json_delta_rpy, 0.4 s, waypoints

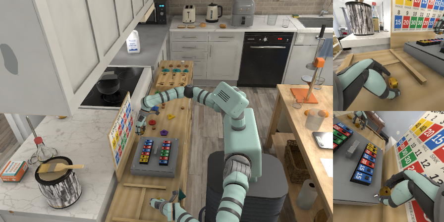R 620 -188 944, 1 0 -100, 48 88 0, 21, tips 13 22 104, 20 55 105, 6 56 105. L 441 234 857, 2 -70 -71, -100 -2 0, 27, tips 13 -12 105, 13 -66 106, 5 -37 62. Base. Camera 231 1020 2012, 15 -80 -58, -99 -15 -4

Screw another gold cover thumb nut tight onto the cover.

{"right": {"position": {"x": -0.1, "y": -0.3, "z": 0.2}, "grip": 0.07, "thumb": {"thumb_x": 2.2, "thumb_y": 17.1, "thumb_z": -5.1}, "index": {"index_x": -0.8, "index_y": -10.0, "index_z": -2.8}, "middle": {"middle_x": -0.4, "middle_y": -7.5, "middle_z": -2.9}}, "left": {"position": {"x": -2.0, "y": -1.0, "z": 0.0}, "rotation": {"roll": -0.1, "pitch": 0.2, "yaw": -0.1}, "grip": 0.28, "thumb": {"thumb_x": 0.0, "thumb_y": -5.0, "thumb_z": 0.0}, "index": {"index_x": 0.0, "index_y": 5.0, "index_z": 0.0}, "middle": {"middle_x": 0.0, "middle_y": 0.0, "middle_z": -0.7}}}
